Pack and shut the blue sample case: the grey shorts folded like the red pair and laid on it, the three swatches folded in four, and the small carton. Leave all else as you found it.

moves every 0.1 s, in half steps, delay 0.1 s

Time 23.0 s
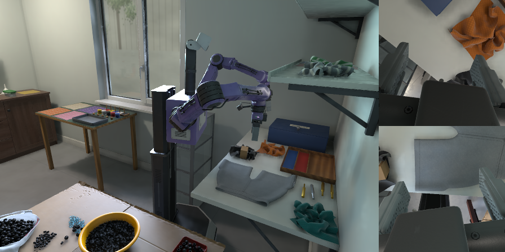C519 R586608516500600500476500403094e522544462 L635600626524597506507504400084e552527664

L503514534510466483500e503516526
L503512534510466485497e502512516
L503512532510466485500e502506508
L503512532508464485497e501500498
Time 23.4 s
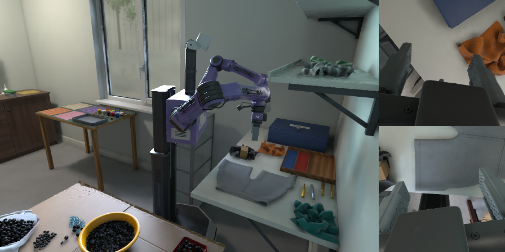C519 R586608516500600500476500403094e522544462 L636603632531594517529507405077e552530669

L501514533508464485500e499492490
L501514535508464485496e499486480
L501512533508466485500e498482469
L501512533510466485497e498480463
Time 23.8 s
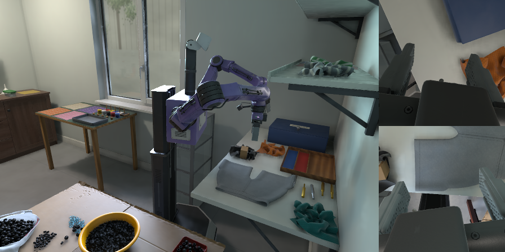C519 R586608516500600500476500403094e522544462 L636605638534590529550509414070e552529668

L499512534510466485500e500480461
L499514534510464485496e503482458
L499512534508464483500
L499512534508464483497
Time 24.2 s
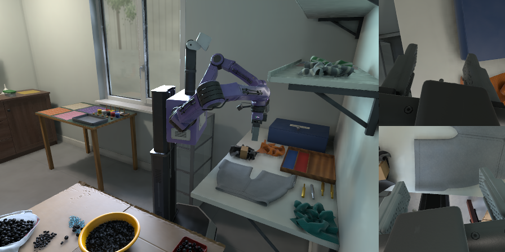C519 R586608516500600500476500403094e522544462 L636607644535584541568508427063e552526661

L499512534508466485500
L499512534508466485496
L499512534508466485500e516494454
L498512532508466485500e517496458
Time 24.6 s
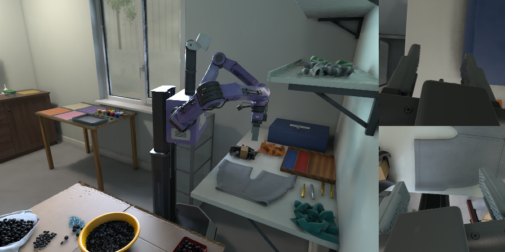C519 R586608516500600500476500403094e522544462 L636610650532579553583504444056e554523652

L500508521506476490500
hold
hold
hold
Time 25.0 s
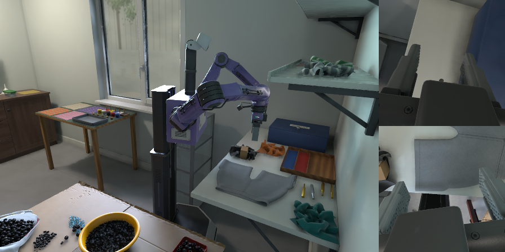C519 R586608516500600500476500403094e522544462 L636611654528574561591500458056e556523647

B501500499
B505500491
L500500500 B514500475
L501500498 B524499456
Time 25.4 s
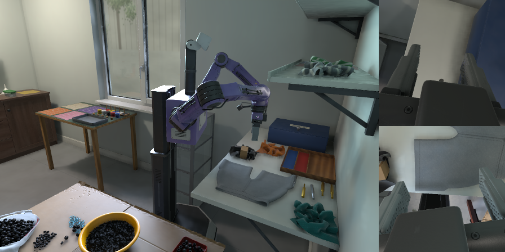C519 R586608515500600500475500403094e522544462 L637611653529574560590500457056e557523646

R505504495 L506502492 B532498441
R504504493 B537498431
R500502494 B540497429
B539498431
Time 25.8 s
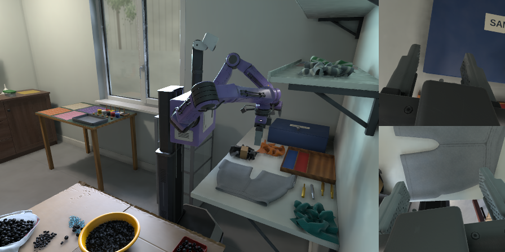C519 R587608498500600500461500408094e515544455 L658611627537575555583500444056e577523632

B534498439
B527499453
B518499468
R497498505 L495498505 B508500487
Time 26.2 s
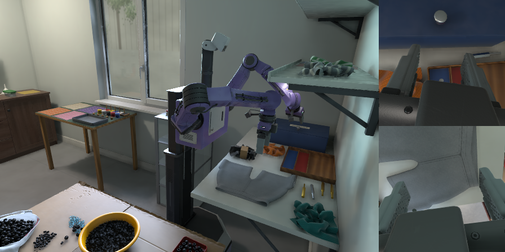C519 R585608477500600500446500416094e506544448 L677611592546574548572500431056e599523611

R500498506 L496498509
hold
hold
hold
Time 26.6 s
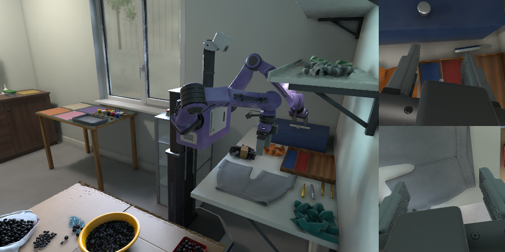C519 R584608476500600500444500417094e505544447 L678611588548574547570500429056e601523608

hold
hold
R499498502
hold
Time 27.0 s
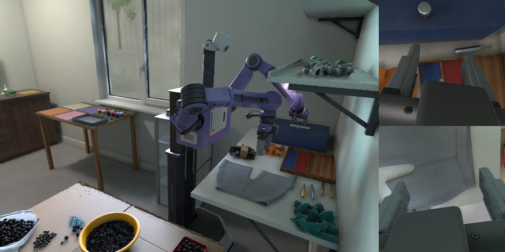C519 R584608475500600500444500417094e506544447 L679611588547574547570500429056e601523609

hold
hold
L510518528503508495500
L521536561506516492497e507506527
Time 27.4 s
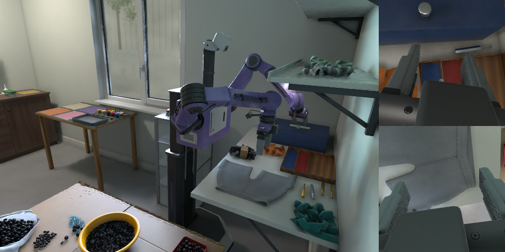C519 R584608476500600500444500417094e506544447 L679611588547574547570500429056e601523609

L530550585509520489500e513510538
L532552587509522489500e517514539
L532552585509522487500e518516536
L528550579509522489500e520516534
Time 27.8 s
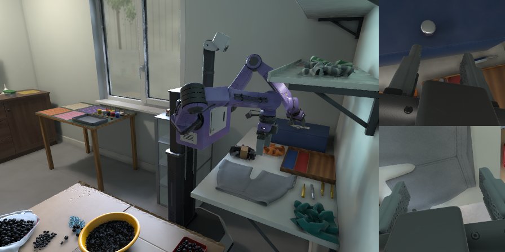C519 R584608476500600500444500417094e506544447 L682617598555570545564500423053e603524614

L517534555506516492500e513512525
Le508508512
L502504506501502498500
hold
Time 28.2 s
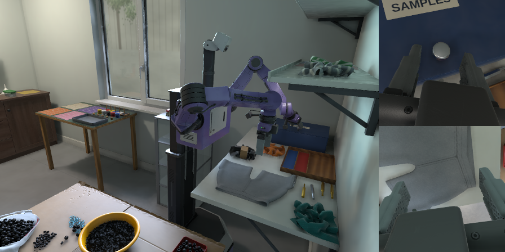C519 R584608476500600500444500417094e506544447 L687625611564565541554500416053e606526619

hold
L512508507500500500494
L523518516500500500489
L533528520
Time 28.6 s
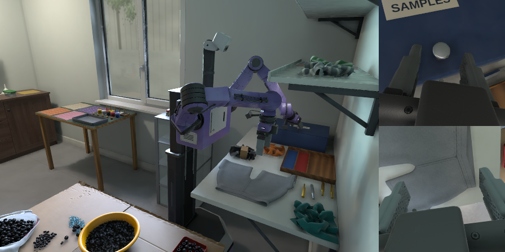C519 R584608475500600500444500417094e506544447 L687625611564564542554500416047e606527619

L530530519
L522520513
hold
hold
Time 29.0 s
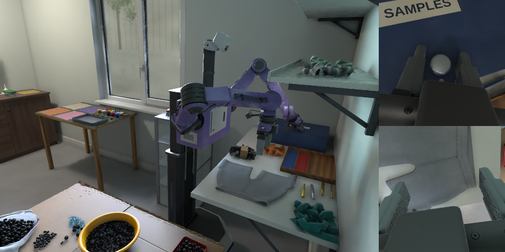C519 R584608476500600500444500417094e506544447 L692630614564564542554500416042e611530619

L498500501500500500460
L498500501500500500460
L500500500500500500460
hold
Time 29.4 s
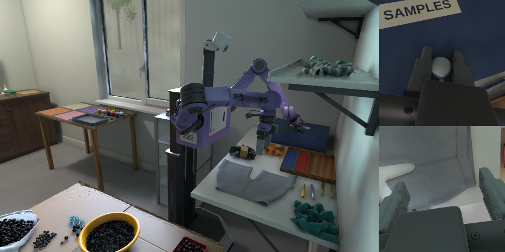C519 R584608476500600500444500417094e506544447 L692630614564564542554500416025e611530619

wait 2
L500492500498500501500
L502484499496500499500
L502474501493500498500e483492521
L503468503493500496500
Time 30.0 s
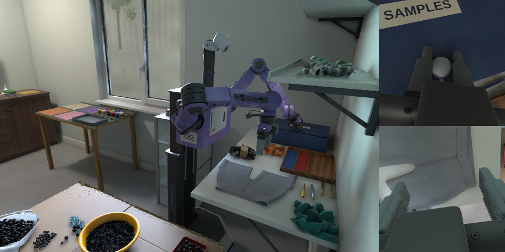C519 R584608476500600500444500417094e506544447 L692630614564565541554500416025e610530620

L504462505493498496500e472482510
L506458507491498496500e466476491
L507452511491498496500e461470480
L510450512491498496500e461472480
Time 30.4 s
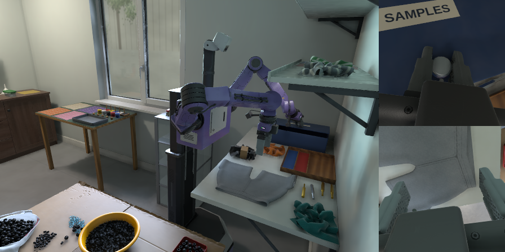C519 R584608476500600500444500417094e506544447 L693623615565566537555494416025e606527622

L509462510493498496500e473480485
hold
L503494503
hold
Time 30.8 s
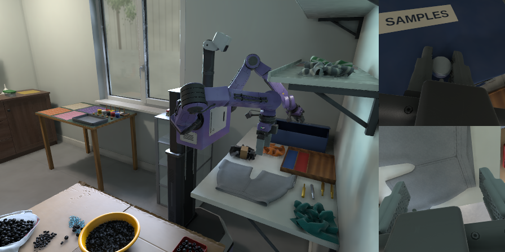C519 R584608476500600500444500417094e506544447 L694617617566567535555490417025e600523619

hold
L507474509495498497500e482490488
L513452517491496496500e466478466
L518432528486494495500e455472448
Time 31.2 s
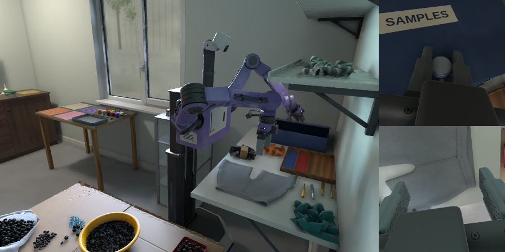C519 R584608475500600500444500417094e506544447 L694617617566567535555489417025e600523619

L522430533484494496500e461478442
L525432539484494496500e468484453
L528434542484494496500e478490465
L531436545486492495500e490494478
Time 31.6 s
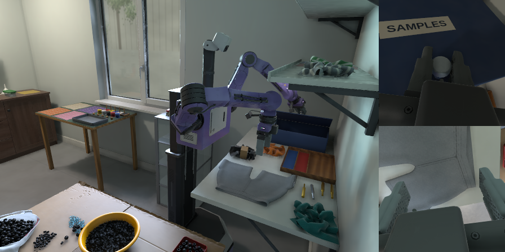C519 R584608475500600500444500417094e506544447 L697605622566569530557480420026e592519611

L531442545486492495500e496498487
L524462533491494496500e502500493
Le502502493
hold
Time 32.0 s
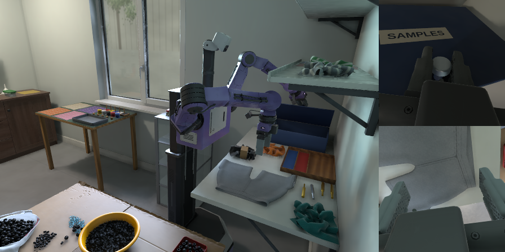C519 R584608476500600500444500417094e506544447 L701594629566570527560472425025e590518610

L505502503
hold
L505498505
L515482519496496499500e504502501
L527464536491494498500e508502506
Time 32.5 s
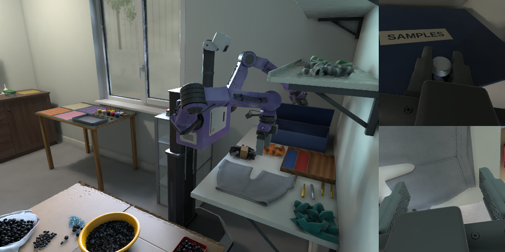C519 R584608475500600500444500417094e506544447 L702594629566570527560471425025e590518609

L535454551487490499500e515506517
L538454556485490500500e520508526
L538460556485490498500e523512531
L538466554486492495500e524512533
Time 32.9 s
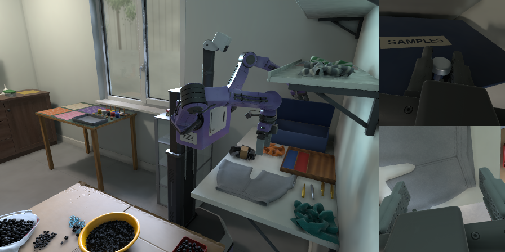C519 R584608476500600500444500417094e506544447 L706587637565572525564467430026e592519613

L537472552486492495500e522516535
L537476552486492495500e525518539
L534480547486494495500e524518533
L530486540488494495500e520514521
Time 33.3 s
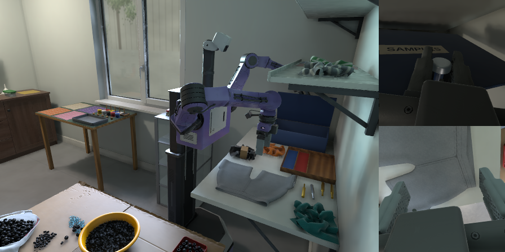C519 R584608476500600500444500417094e506544447 L712582647564573522567460437026e597522619

L519492524e513510511
L511496511e507504502
hold
hold
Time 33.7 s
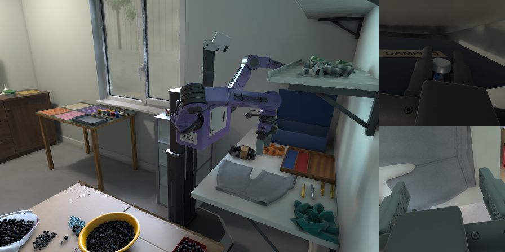C519 R584608476500600500444500417094e506544447 L715580652564574520568457441025e600524622

hold
L506500500501500496514
hold
hold
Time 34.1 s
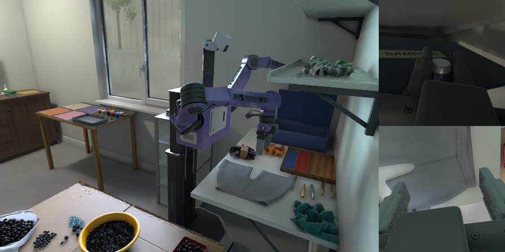C519 R584608476500600500444500417094e506544447 L716579652565574520568456441039e600524622

hold
hold
hold
hold
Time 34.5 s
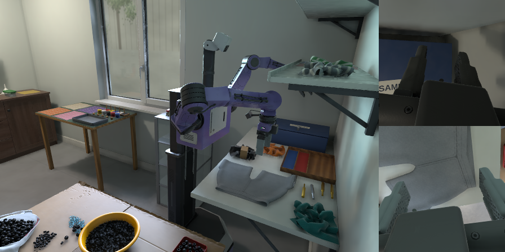C519 R584608476500600500444500417094e506544447 L716580652566573520567456441039e600524622

hold
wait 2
R527502507497494490496 L488504478507510502497
R556506514495486481492 L478510456514520506500e484486471
R578508520493480473500 L469516440522530511496e478482458
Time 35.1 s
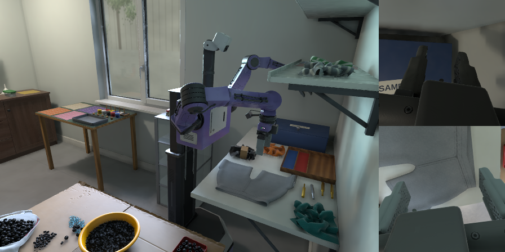C519 R585608476501600500444500417090e506544447 L716580651566573520567456440036e599523622

R581510521492478471495 L468518438524530512493e481484453
R583508523491478469500 L468518436524532512500e480486458
R581506523491480469496 L468518438522530513496e481486460
R582504525493480469500 L469518440522530513500e480488466
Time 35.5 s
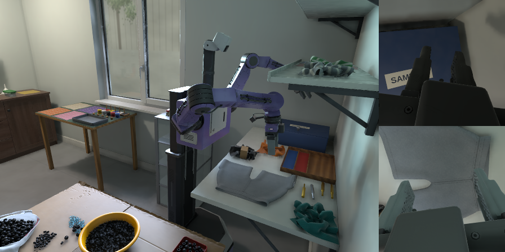C519 R599610480517598496455505411081e513545448 L710583640564574518557470423029e595520614

R581506523493480469496 L469518440522530513497e478490473
R581508523491478469500 L468518438522532513500
R583506523491478469496 L468518438522532513497
R582504525491478469500 L468516438522532513500
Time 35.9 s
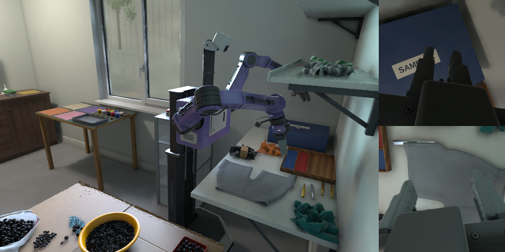C519 R613611484535593495468508406073e519547449 L705586630562577517542485411022e592518608

R582504525493480469495 L468520438522530511496
R582504525493480469500 L467526426515532502500e473492464
R582504525491478469496 L465536412505534495497e471494456
R579504524491478469500 L465542404499538490500e468496453
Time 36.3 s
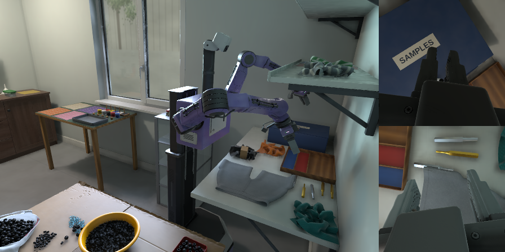C519 R628611488552585497481508402064e526549451 L699590618561578515525499403015e588517604

R580504526491478469496 L465544402499538488500e472498460
R575504523492480471500 L467542410499536488500e478500467
R569502525493482473500 L469538417499532488500e483500476
R562502522493484475496 L472536423497530490496e489500484
